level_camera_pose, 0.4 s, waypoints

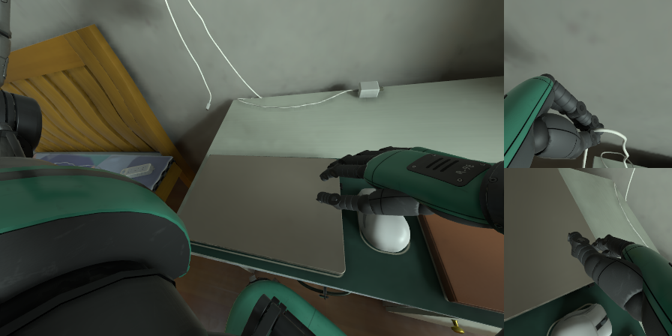R 116 266 106, -5 100 6, -43 -8 90, 24, tips 69 87 86, 31 122 114, 6 131 120, -20 123 116, -44 104 100. L -220 -4 592, 64 75 16, 25 -1 -97, 0, tips 14 -40 125, 24 -45 124, 7 -50 127, -10 -43 56, -22 -42 51. Base. Head 39 35. Camera 1106, -17 76 62, 98 22 0
R529566276495600506457492590024t500500500i500500500m500500500r500500500l500500500 L445499398564575516525499403000t500500500i500500500m500500500r500500500l500500500 B500500500 E500500

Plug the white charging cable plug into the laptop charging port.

R529566277495600506457492590024i500500501 L449498396564575517525500403000t502482494i498504498m498510495
